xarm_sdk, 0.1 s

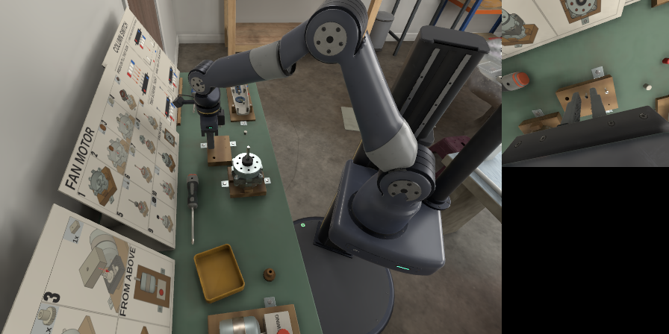R 30 -528 48, 0 0 -100, -88 -48 0, 20. Base. Camera 592 -210 652, -63 -20 -75, -36 93 5
arm.set_servo_cartesian([29.7, -528.2, 48.1, -179.9, 0.1, -61.3])
arm.set_gripper_position(153)
base.move(0.0, 0.0, 0.0)

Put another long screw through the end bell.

arm.set_servo_cartesian([29.8, -528.0, 44.9, -179.9, 0.1, -61.3])
base.move(0.2, 0.1, 0.0)
